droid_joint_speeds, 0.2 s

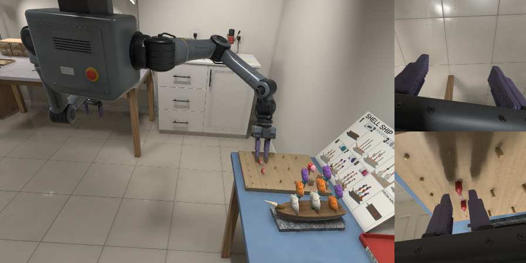R joints 89 21 115 97 49 15 -42, 144 -670 826, -41 -9 -91, 22 -97 0, 27. L joints 0 2 15 99 10 -99 -25, 415 369 710, 0 0 -100, 0 100 0, 94. Torso joints 388. Base. Camera -758 -571 1430, 84 18 -51, 25 -97 6

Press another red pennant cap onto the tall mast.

[-0.16, 0.08, 0.15, -0.12, -0.07, -0.09, 0.06, 0.70, 0.01, 0.00, 0.00, -0.01, 0.00, 0.00, 0.00, 0.00, 0.000, 0.000, 0.000, 0.00]
